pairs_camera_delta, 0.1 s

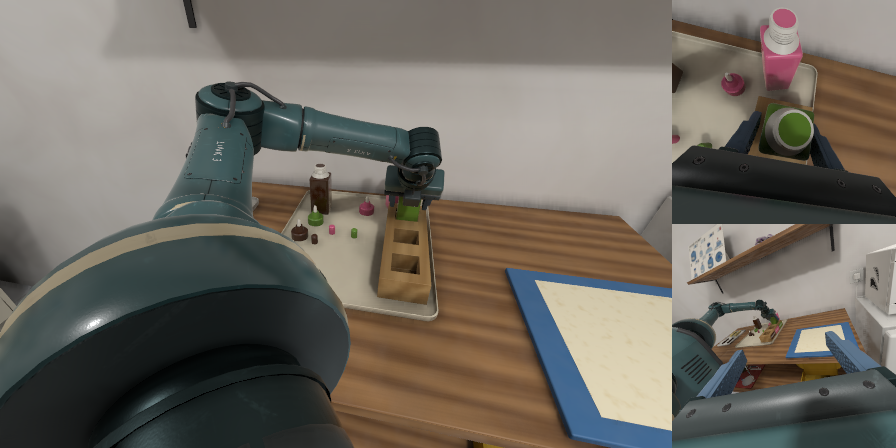R 404 220 -79, -12 -49 86, 99 0 14, 110. L 168 -49 693, 13 35 93, 98 12 -18, 62. Base. Head 61 34. Camera 428, 0 -83 -56

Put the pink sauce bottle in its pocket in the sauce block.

R: position x=+0 y=+0 z=+0 | L: position x=+0 y=-1 z=-1 rotation rx=+0.0 ry=+0.0 rz=-0.1 grip=+1 | base forward=+0 left=+0 turn_left=+0.0
